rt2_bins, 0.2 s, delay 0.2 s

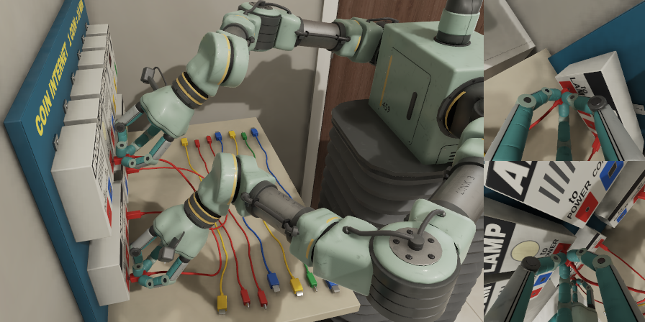R 673 117 1114, 75 5 -66, -66 -5 -75, 5, tips 0 -4 144, 11 7 145, -12 8 145. L 661 249 956, 70 7 -71, 71 6 70, 5, tips 0 3 144, 11 -8 146, -11 -8 146. Base. Camera 556 708 1504, -12 -80 -58, -99 15 0

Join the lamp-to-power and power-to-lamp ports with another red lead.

0 128 128 127 128 128 128 255 128 128 128 128 128 128 128 128 128 128 128 128 128 128 128 255 128 128 128 128 128 128 128 128 128 128 128 128
